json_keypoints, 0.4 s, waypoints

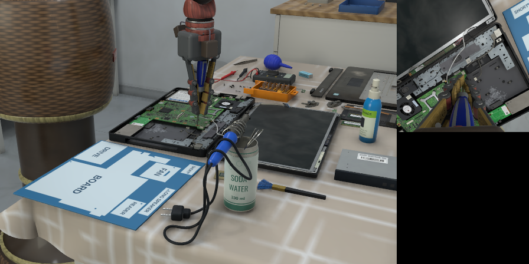R 444 -348 63, 0 0 -100, -81 -59 0, 11. Base. Camera 416 -1443 457, 2 92 -39, 100 -2 1
{"arm": {"points": [444.4, -347.7, 183.4, 456.2, -338.7, 63.3, 431.5, -356.8, 63.4]}, "base": [0.0, 0.0, 0.000]}

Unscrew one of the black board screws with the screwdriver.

{"arm": {"points": [441.3, -348.6, 183.9, 451.4, -350.4, 63.8, 430.6, -345.4, 63.9]}, "base": [0.0, -0.1, 0.000]}
